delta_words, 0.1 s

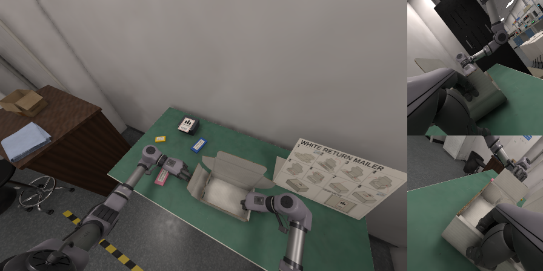R 222 756 98, 0 100 1, -96 0 28, 4, tips 16 37 123, 21 57 124, 5 55 123, -12 43 55, -28 40 51. L -99 718 232, 50 83 -23, -76 55 34, 59, tips 15 -10 124, 24 -84 125, 5 -84 125, -11 -40 66, -27 -37 60. Base. Camera 1649, 0 81 58, 100 0 0

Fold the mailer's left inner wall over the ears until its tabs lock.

R down 5 near 1 tipaway 0 close 3t503524489i499489495m500491496r500500501l500500500 L right 38 up 9 near 17 tipaway 0 open 1t500500500i500500500m500499500r500500500l500500501 B500500500
